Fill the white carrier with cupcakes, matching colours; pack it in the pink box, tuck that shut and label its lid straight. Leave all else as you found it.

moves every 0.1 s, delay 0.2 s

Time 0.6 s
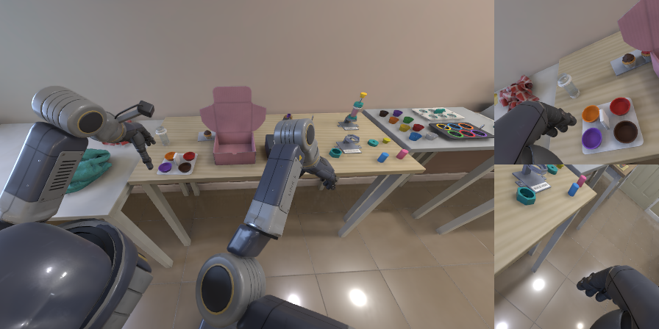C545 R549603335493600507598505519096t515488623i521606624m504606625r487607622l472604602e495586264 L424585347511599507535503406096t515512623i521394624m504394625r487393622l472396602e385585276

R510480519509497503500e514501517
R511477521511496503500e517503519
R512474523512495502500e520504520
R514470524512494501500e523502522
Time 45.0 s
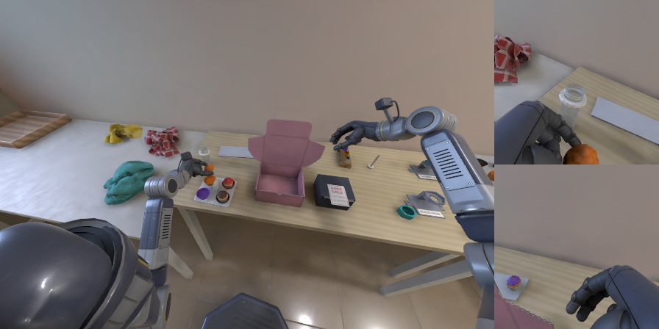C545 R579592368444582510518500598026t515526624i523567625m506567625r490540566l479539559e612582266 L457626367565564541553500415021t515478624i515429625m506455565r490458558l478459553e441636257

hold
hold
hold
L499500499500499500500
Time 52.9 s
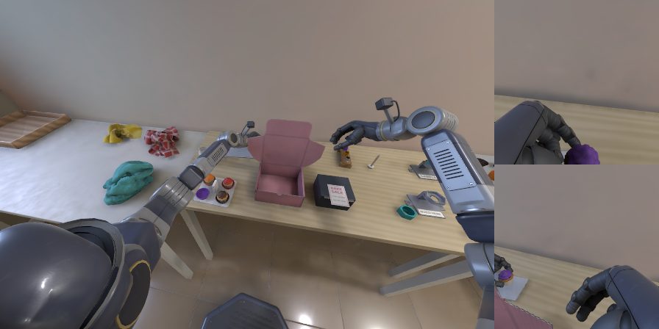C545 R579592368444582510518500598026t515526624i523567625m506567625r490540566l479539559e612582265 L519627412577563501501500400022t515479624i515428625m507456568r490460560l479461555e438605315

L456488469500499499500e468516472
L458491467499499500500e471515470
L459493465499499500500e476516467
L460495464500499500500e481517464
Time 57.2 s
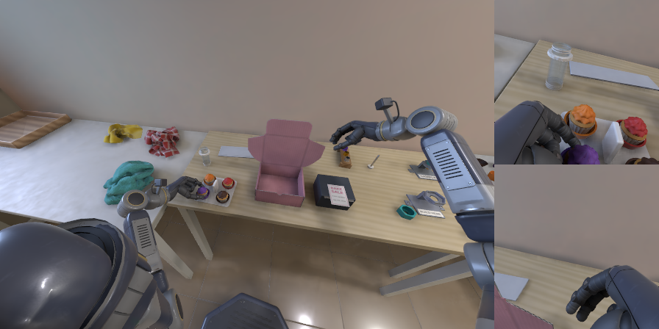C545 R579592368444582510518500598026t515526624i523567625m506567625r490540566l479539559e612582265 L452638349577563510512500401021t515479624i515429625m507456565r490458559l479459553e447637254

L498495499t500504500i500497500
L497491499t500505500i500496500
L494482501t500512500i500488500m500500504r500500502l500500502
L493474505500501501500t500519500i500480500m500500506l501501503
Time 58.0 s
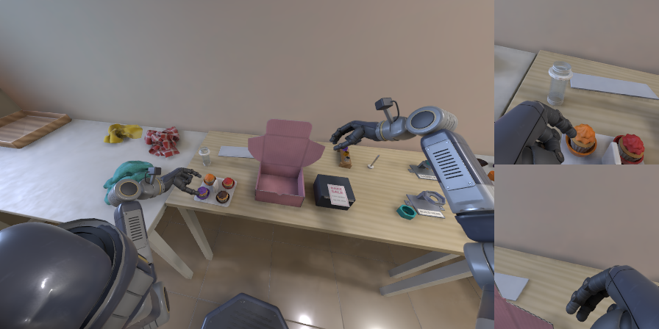C545 R579592368444582510518500598026t515526624i523567625m506567625r490540566l479539559e612582266 L451626355573567508511500401058t515503624i515403625m507456571r490459561l479462556e430633264

L519487546500502511500r500500502l500500501
L516488546500502512500r500500502l500500501
L514489547500502512500r500500502
L512491548500502512500l500499501
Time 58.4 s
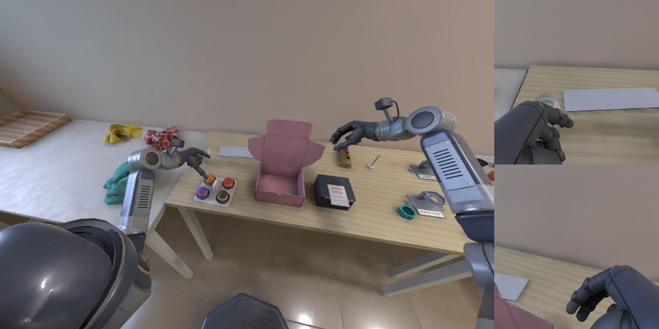C545 R579592368444582510518500598026t515526624i523567625m506567625r490540566l479539559e612582265 L459620375561579504507500400072t515512623i515395624m507456574r490459564l479462558e417621285

L510497549501502513500e501465546
L508505549501502513500e508466542
L506513547500502513500e515469537
L504518544500502513500
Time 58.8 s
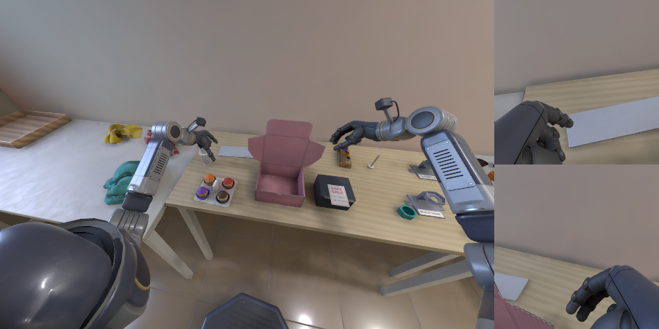C545 R579592368444582510518500598026t515526624i523567625m506567625r490540566l479539559e612582265 L464618397545589502502501400072t515512623i515395624m507456574r490459565l479461559e417606305

L502521539500502512500
L501521533500502510500
L500516522500501507500
L500510512501500504500
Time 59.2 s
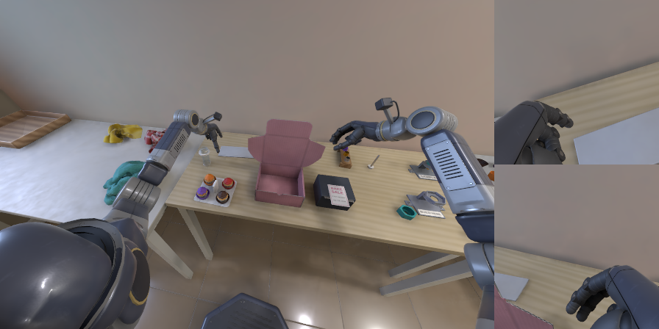C545 R579592368444582510518500598026t515526624i523567625m506567625r490540566l479539559e612582265 L465626416528596499499500400072t515512623i515395624m507456574r490459566l479461559e427594318

L499505505501500502500
hold
hold
hold
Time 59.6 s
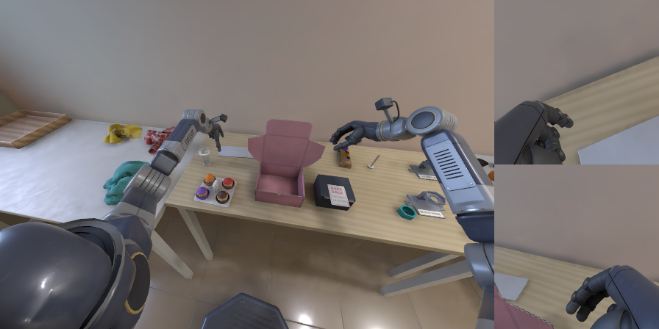C545 R579592368444582510518500598026t515526624i523567625m506567625r490540566l479539559e612582265 L465630421523597499498500400072t515512623i515395624m507456574r490459566l479461559e430592320

hold
hold
L499500498
hold
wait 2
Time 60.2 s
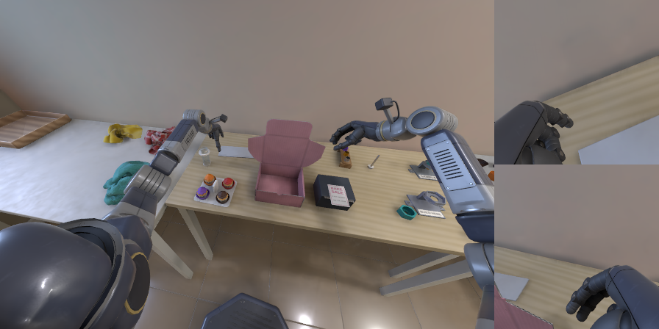C545 R579592368444582510518500598026t515526624i523567625m506567625r490540566l479539559e612582265 L465630421523597500498500400072t515512623i515395624m507456574r490459566l479461559e430593320

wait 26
L500503499
L501507499
L503514498
L503519498500500501500
L502519499
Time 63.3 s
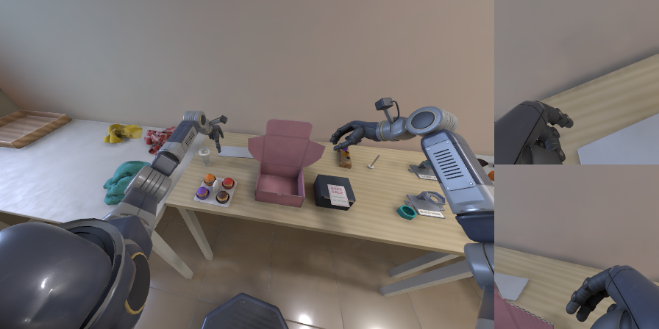C545 R579592368444582510518500598026t515526624i523567625m506567625r490540566l479539559e612582265 L465633421523597500498500400072t515512623i515395624m507456574r490459566l479461559e431594320

L501516499
L501512499
L500507498
L500503498
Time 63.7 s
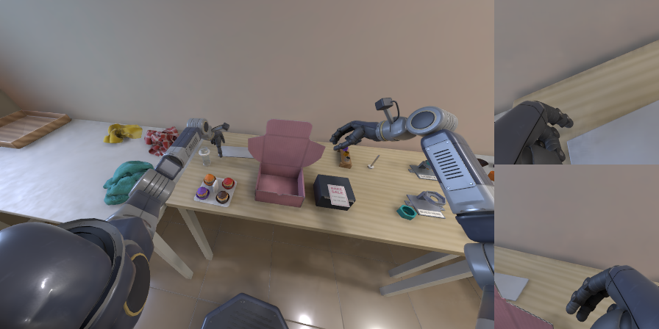C545 R579592368444582510518500598026t515526624i523567625m506567625r490540566l479539559e612582265 L466641421522597499498500400072t515512623i515395624m507456574r490459566l479461559e433596319

hold
hold
hold
hold
hold
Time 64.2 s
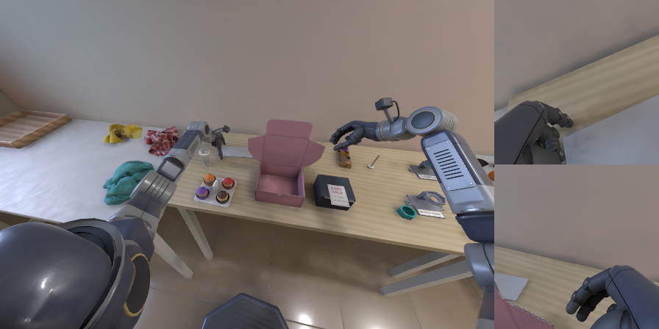C545 R579592368444582510518500598026t515526624i523567625m506567625r490540566l479539559e612582265 L466642421522597499498500400072t515512623i515395624m507456574r490459566l479461559e433597319

L500498499
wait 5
Lt500487502i500511502
Lt500485502
Lt500493501
Lt500497500i500505500
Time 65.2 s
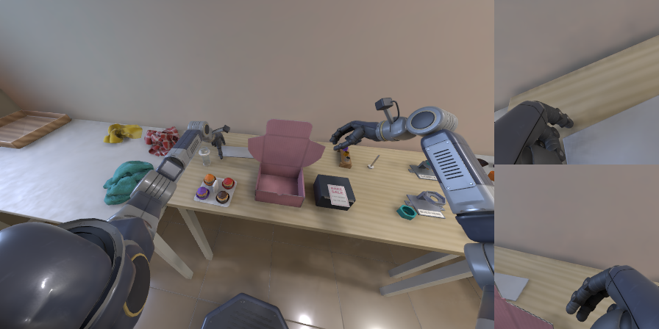C545 R579592368444582510518500598026t515526624i523567625m506567625r490540566l479539559e612582265 L466642421522597499498500400062t515505624i516401625m507456574r490459566l479461559e433597319

Lt500499500i500503500
Lt500492501i500507501m500500498r500500499l500500499
Lt500486501i500512501m500500497r500500497l501500497
Lm500500497
L503499498t500485501i500513501m500500497r500500497l501499497
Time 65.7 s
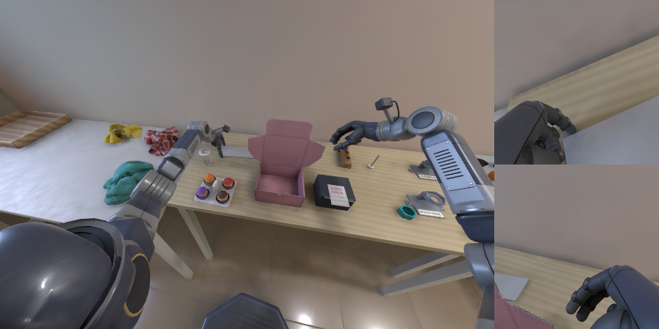C545 R579592368444582510518500598026t515526624i523567625m506567625r490540566l479539559e612582265 L466642421522597499498500400055t515502625i515406626m507456573r490459565l479461559e433597319

L507500496m500500497r500500497l501500498
L515500492500500499500m500500497l500500498
L524500488t501490501i500510501m500500497r500500497l500500498e502505498
L529501485500500497500t502492501i501509501m500500497l500500498e502508496
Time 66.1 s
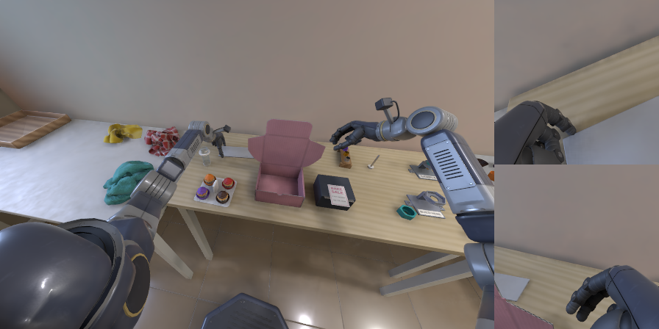C545 R579592368444582510518500598026t515526624i523567625m506567625r490540566l479539559e612582265 L468642420522597500498500400053t514500625i515406625m507456569r491459561l479460555e433598319

L530501483500500493500e502512493
L528501482500500489500t501493501i501508501m500499500r499499499l500499500e501515490
L525501481500500486500
L522502480499500484500m500500501r499499501
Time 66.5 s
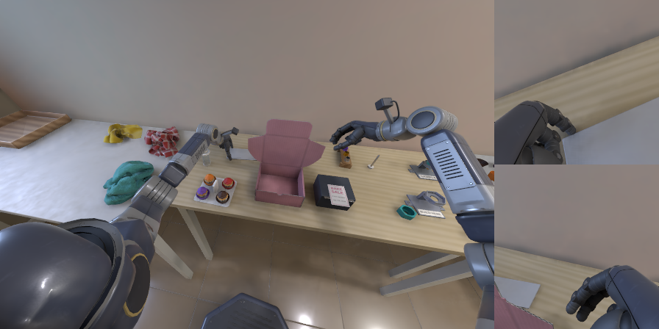C545 R579592368444582510518500598026t515526624i523567625m506567625r490540566l479539559e612582265 L481642414530595500498500400054t515501625i515406626m507456566r491459559l479460553e433603315

L519502481499500482500
L514502484500501484500
L510502488500501489500
L506501493500500493500
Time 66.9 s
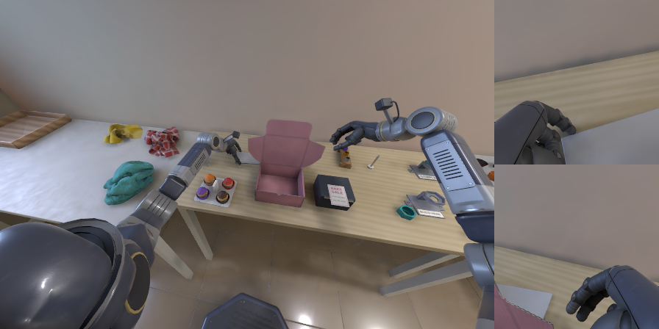C545 R579592368444582510518500598026t515526624i523567625m506567625r490540566l479539559e612582265 L491642406552586499498500400054t516500625i515406626m507456567r490458559l479459554e432612308

L503501496t499494500m500500501l500500501
hold
hold
hold
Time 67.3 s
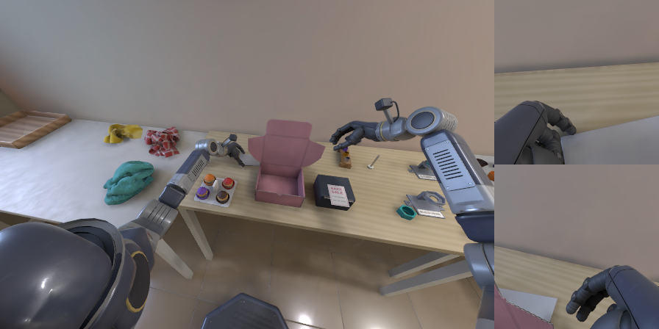C545 R579592368444582510518500598026t515526624i523567625m506567625r490540566l479539559e612582265 L494642404559581499498501400053t515499625i515406626m507456567r490458560l478459554e433614306

L500499499t500497500i500504500
L500498499t500501500i500499500
L500498499t500502500i500498500
L499497499t500504500i500496500
L498492499t500505500i500496500
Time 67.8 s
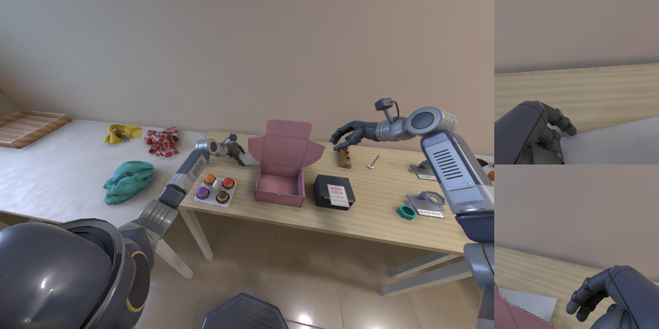C545 R579592368444582510518500598026t515526624i523567625m506567625r490540566l479539559e612582265 L494642404559581499498500400053t515499625i515406625m507456568r490458560l478459554e433614306

L497486499500499500500t500505500i500495500m500500502r500501502l500501501
L495480494499496501500t500504500m500500504r500500502l501501503
L492478487498492501500m500500505r500500502l501502503
L489486480498488502500t500501500m500500504r500500502l501501503e490508487
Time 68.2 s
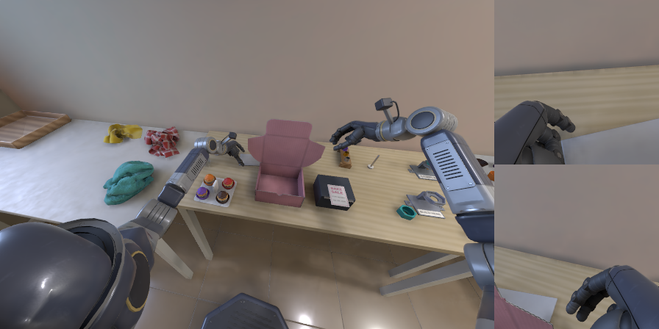C545 R579592368444582510518500598026t515526624i523567625m506567625r490540566l479539559e612582265 L493638403559581499499500400062t515505625i515400625m507456569r490459561l478460555e431613306

L488494475498485503500r500500502
L488496473498483503500r500500502l500500502
L489495474498482503500m500500501r500500502
L489494474498483503500
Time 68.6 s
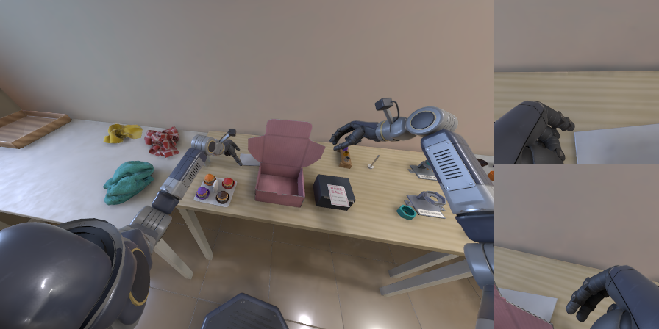C545 R579592368444582510518500598026t515526624i523567625m506567625r490540566l479539559e612582265 L488632395555583509519497402064t515507625i515399625m507456573r490459564l479461558e429619298

L488493474497483503500
L488493475497483503500r500501501e503506492
L489493475498483503500e503505495
L488493475498482503500
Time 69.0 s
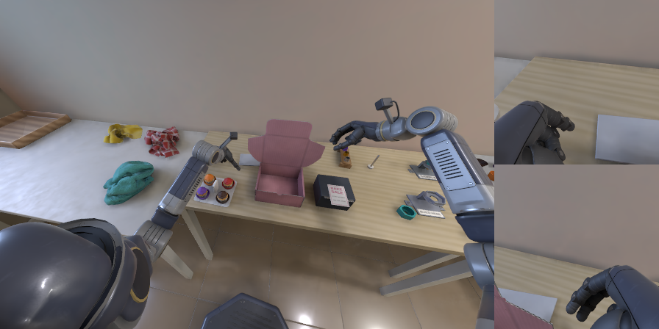C545 R579592368444582510518500598026t515526624i523567625m506567625r490540566l479539559e612582265 L482630384548586520545496411064t515507625i515399625m507456574r490459565l478461560e430624292

L489492475497482503500
L489492475497483503500
L489492475497483503500
L489492475497483503500
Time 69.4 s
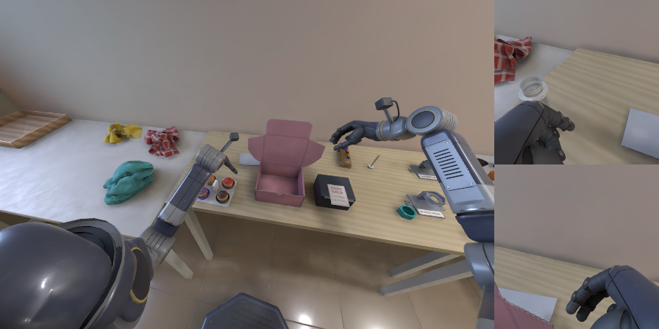C545 R579592368444582510518500598026t515526624i523567625m506567625r490540566l479539559e612582265 L477626374537588529568496427064t515507625i515399625m507456574r490460566l478461560e433626291

L489493477497484503500
L492495482498487502500
L495496488498491502500e501496506
L496497490498494502500e500496506
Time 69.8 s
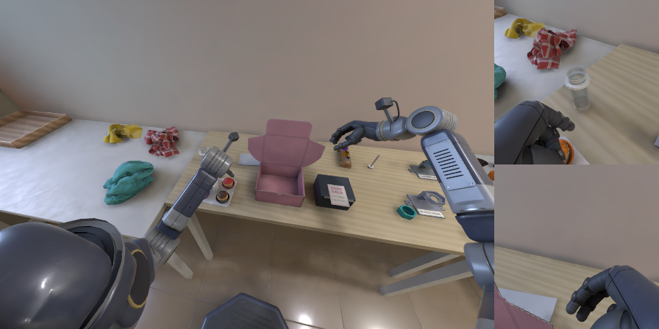C545 R579592368444582510518500598026t515526624i523567625m506567625r490540566l479539559e612582265 L471623364526590535584496446064t515507625i515399625m507456574r490460566l478461560e436626292

L497495492499495501500e513503501
L498494492500494500500e537514488
L496495490499493501500e551517480
L493498486498491502500e551513478
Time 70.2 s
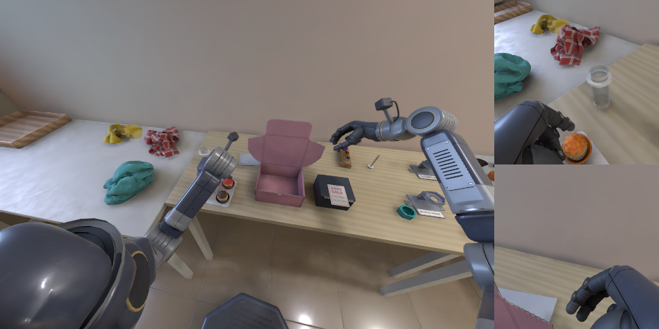C545 R579592368444582510518500598026t515526624i523567625m506567625r490540566l479539559e612582265 L470621360521591536589497455064t515507625i515399625m507456574r490460566l478461560e443628291

L492497485498490503500e545507481
L492497486499490503500e539503484
L493497487499491502500e532500488
L494497489499492501500e525499491
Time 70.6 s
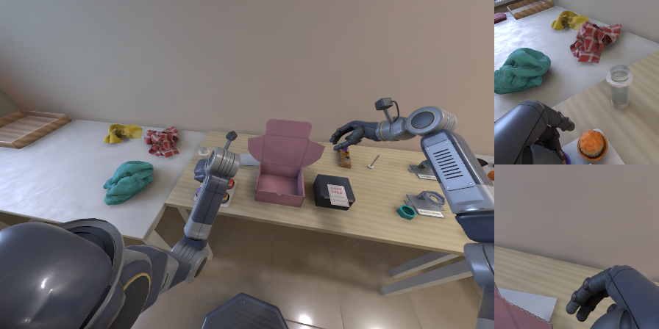C545 R579592368444582510518500598026t515526624i523567625m506567625r490540566l479539559e611582265 L467620355514592536595499467064t515507625i515399625m507456574r490460566l478461560e463632282

L497498493e515498495
L499499497
hold
hold
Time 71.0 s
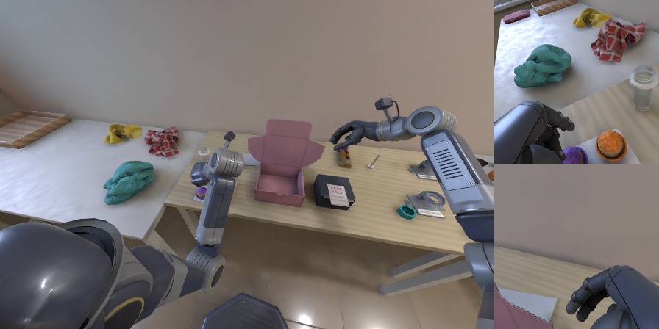C545 R579592368444582510518500598026t515526624i523567625m506567625r490540566l479539559e611582265 L465619351509593536597500476064t515507625i515399625m507456574r490460566l478461560e470631279

hold
hold
L499500500
hold
L499500500500499500500
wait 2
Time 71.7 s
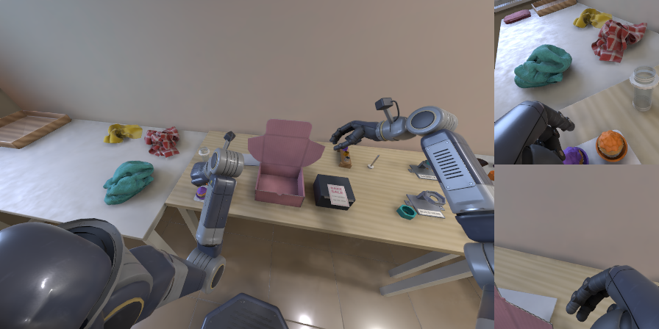C545 R579592368444582510518500598026t515526624i523567625m506567625r490540566l479539559e612582265 L465619352509593536597500477064t515507625i515399625m507456574r490460566l478461560e470631279

hold
Lm500500501
Lt500502500i502498500m499499512
Lt500503499i505496499m498490532
Lt500504499i507495499m499462546
Lt500503499i506495499m501441537
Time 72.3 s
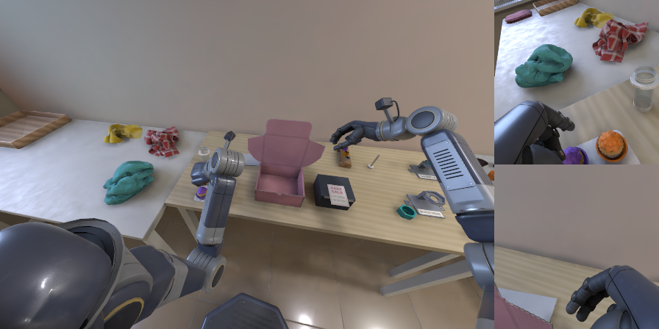C545 R579592368444582510518500598026t515526624i523567625m506567625r490540566l479539559e612582265 L465619352509593536597500477065t515508624i516399625m506457582r490460566l478461560e470631279

Lm502456518
Lm501475502
Lm500489499
hold
